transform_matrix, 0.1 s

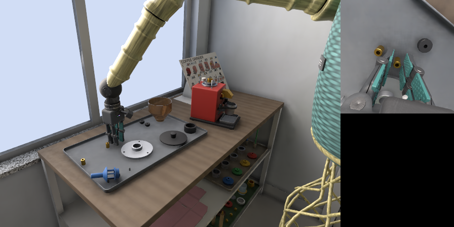R 867 -51 812, 0 -1 -100, -7 -100 1, 24. Base. Camera 301 628 1327, 38 -83 -42, -91 -42 1
matrix: 0.997 -0.071 0.005 0.867 -0.071 -0.997 -0.010 -0.051 0.005 0.010 -1.000 0.812; gripper: 0.024
base: 0.000 0.000 0.000

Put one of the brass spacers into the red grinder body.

matrix: 0.997 -0.071 0.005 0.867 -0.071 -0.997 -0.010 -0.051 0.006 0.010 -1.000 0.812; gripper: 0.000
